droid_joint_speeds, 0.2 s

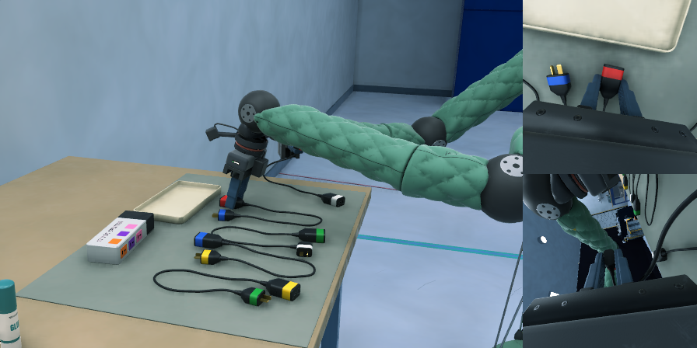R joints 48 -15 -43 58 -71 74 13, 733 453 118, -49 87 0, 0 0 -100, 17. L joints 37 57 -29 89 -121 86 12, 831 600 17, 26 0 -97, -4 -100 -1, 29. Torso joints 682. Camera 370 1745 458, 31 -90 -29, -94 -34 2

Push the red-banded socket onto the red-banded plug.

[-0.05, 0.07, -0.04, 0.20, -0.15, -0.07, -0.58, 1.00, 0.10, 0.05, 0.02, 0.10, 0.09, 0.15, 0.01, 1.00, 0.000]
